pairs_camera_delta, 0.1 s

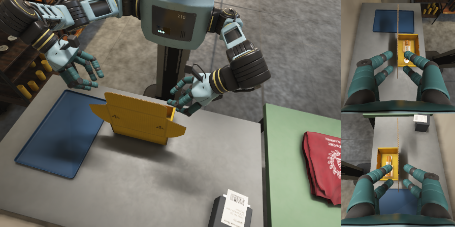R -232 -99 578, 56 56 61, -23 82 -53, 22, tips 19 -19 131, 19 19 131, -19 19 131, -19 -19 131. L 19 -40 566, -69 25 68, 22 -82 53, 22, tips 19 19 131, 19 -19 131, -19 -19 131, -19 19 131. Base. Camera 1603, 9 -53 -85

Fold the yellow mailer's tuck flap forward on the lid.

R: position x=+11 y=+12 z=+13 rotation rx=+0.0 ry=+0.1 rz=+0.0 thumb thumb_x=+0 thumb_y=+0 thumb_z=+0 index index_x=+0 index_y=+0 index_z=+0 middle middle_x=+0 middle_y=+0 middle_z=+0 ring ring_x=+0 ring_y=-1 ring_z=+0 | L: position x=-15 y=+6 z=+14 rotation rx=+0.0 ry=+0.1 rz=+0.0 grip=+1 thumb thumb_x=+0 thumb_y=+0 thumb_z=+0 index index_x=+0 index_y=+0 index_z=+0 middle middle_x=+0 middle_y=+0 middle_z=+0 ring ring_x=+0 ring_y=+1 ring_z=+0 | base forward=+0 left=+0 turn_left=+0.0
